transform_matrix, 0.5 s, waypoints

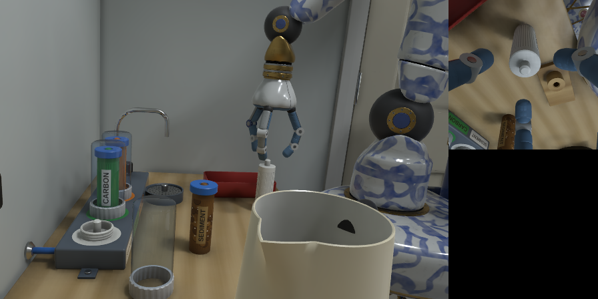R 285 -96 139, 1 -1 -100, -46 89 -1, 62, tips 0 -38 146, 34 20 146, -34 20 146. Camera 513 642 307, -17 -96 -22, -98 16 8
matrix: -0.886 -0.464 0.006 0.285 -0.464 0.886 -0.005 -0.096 -0.003 -0.007 -1.000 0.139; gripper: 0.062; thumb: 0.000 -0.038 0.146; index: 0.034 0.020 0.146; middle: -0.034 0.020 0.146

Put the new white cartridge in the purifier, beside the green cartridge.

matrix: -0.886 -0.464 0.005 0.284 -0.464 0.886 -0.005 -0.093 -0.002 -0.007 -1.000 0.106; gripper: 0.045; thumb: 0.000 -0.031 0.146; index: 0.027 0.016 0.146; middle: -0.026 0.015 0.146
